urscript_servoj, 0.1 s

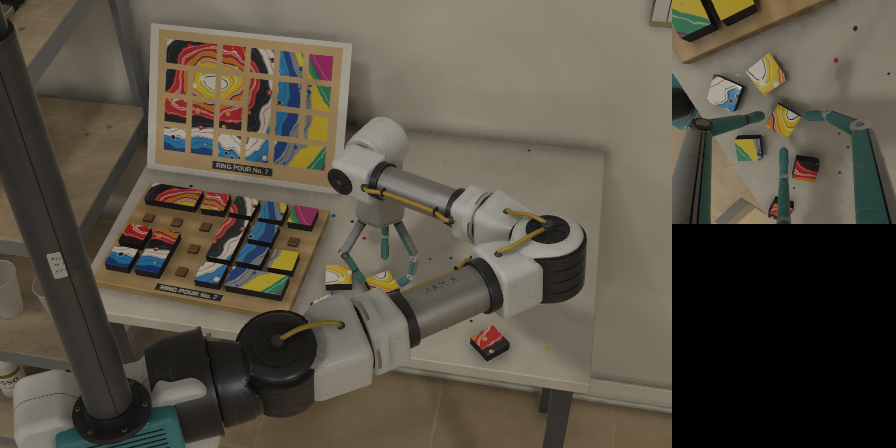R joints 105 85 -110 122 87 -83 118, 441 -456 49, 0 0 -100, 15 -99 0, 68, tips 0 -40 199, 35 21 200, -35 20 200. Torso joints 336. Base. Camera -718 -135 1356, 70 -15 -70, -26 -96 -6
servoj([1.8352, 1.4870, -1.9143, 2.1290, 1.5136, -1.4536, 2.0654])
rq_move(156)
set_thumb([0.000, -0.040, 0.199])
set_index([0.035, 0.021, 0.200])
set_middle([-0.035, 0.020, 0.200])
set_torso([0.336])
set_base([0.000, 0.000, 0.0000])

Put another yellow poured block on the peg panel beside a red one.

servoj([1.8272, 1.4840, -1.9202, 2.1267, 1.5067, -1.4416, 2.0661])
rq_move(155)
set_base([0.000, 0.000, 0.0001])
